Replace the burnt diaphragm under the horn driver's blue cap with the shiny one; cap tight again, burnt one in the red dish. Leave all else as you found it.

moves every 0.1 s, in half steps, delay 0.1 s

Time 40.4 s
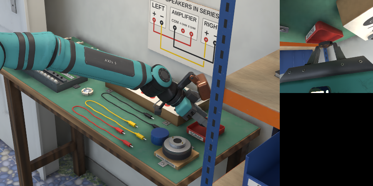C530 R559706561575565505493500600044

R500528498
R498522500
hold
R498506500500500500510
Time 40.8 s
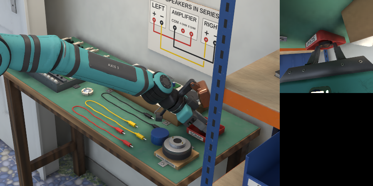C530 R560712561575565505493500600044

R498500500500500500506
hold
hold
hold
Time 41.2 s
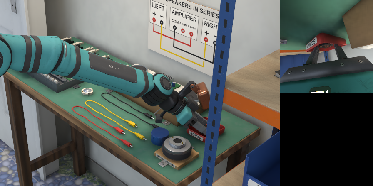C530 R560713561575566505493500600050

hold
R498474500
R494452502
R477430511500498500500
R456426523500494500508
R423436543500488502500
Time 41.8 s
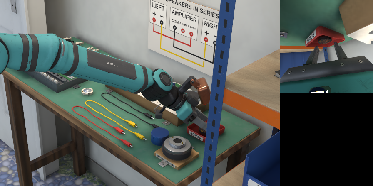C530 R559708561575566505493500600050

R393456560498482504500
R371476572497478506500
R364490576497474506500
R362498578499472506500
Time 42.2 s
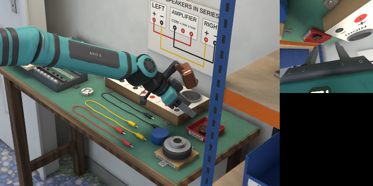C530 R541699572573567512483501598058

R363500577499472506500
R362498578501470504500
R362498578501470502500
R361498577501470503500
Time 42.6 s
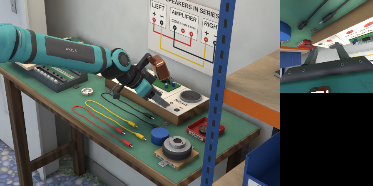C530 R518699585568569523467501594058

R360500578501472503500
R362500578502472501500
R361500578502470501500
R362498579503470499500
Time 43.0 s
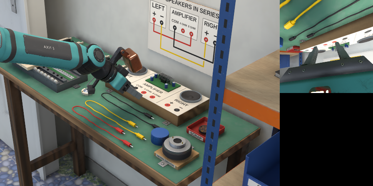C530 R498699597564569533454501589058

R361500577503470499500
R362502578504472498500
R365506574504474498500
R378510568504478498500
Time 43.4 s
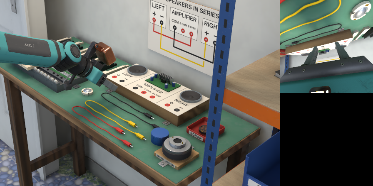C530 R475699610559568544439501580058

R396514557504484498500
R422516544503488500500
R446514529
R469506515
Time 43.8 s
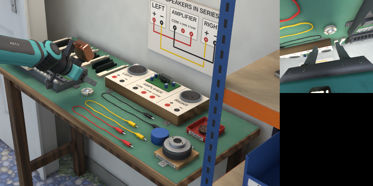C530 R456701620555566551431500573058

R486502506500498500500
hold
hold
hold
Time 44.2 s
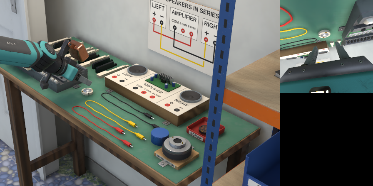C530 R453703623554566552430500572058

R500496497
R504504501
R513520510
R517538514
R517550514
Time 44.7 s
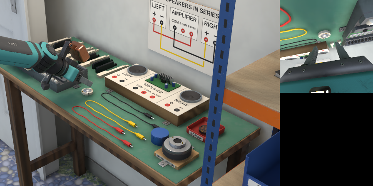C530 R454706624554566552430500572058

R511548508
R504540504
R500526500
R499514499
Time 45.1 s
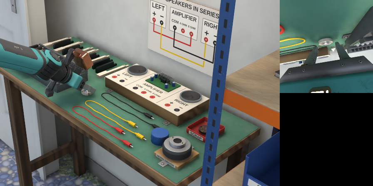C530 R456713625554566552430500572058

hold
hold
hold
R499496499500500500496
hold
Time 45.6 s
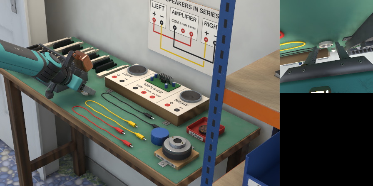C530 R456714625554566552430500572058

R500496497500500500496
hold
R500498497501500499496
hold
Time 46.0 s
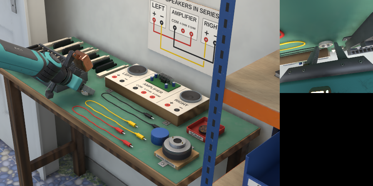C530 R456714625554566552430500572050

R499498499500500500496
hold
hold
hold
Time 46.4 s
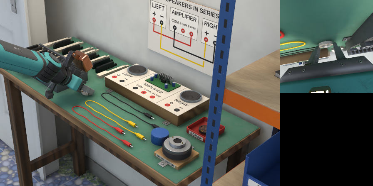C530 R456714625554566552430500571044

R501498499500500500497
hold
hold
R499498499
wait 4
R501498496
hold
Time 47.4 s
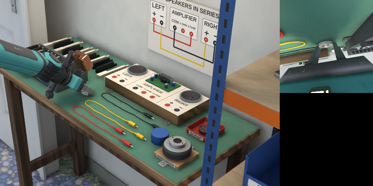C530 R456714625554566552430500571044

hold
hold
hold
R499484499500500500496
R500468497
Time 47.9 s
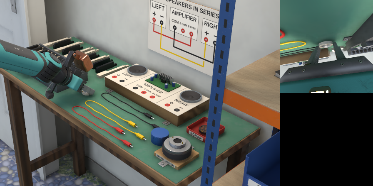C530 R456714625554566552430500571044

R506448491
R512438481500498500500
R529442461500494500500
R546454439500492500500
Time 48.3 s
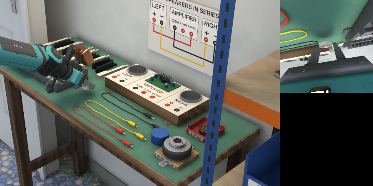C530 R457706623553567552430501571044

R562470421500490500500
R569480413500490500500
R570486411500490500500
R569488412500490500500
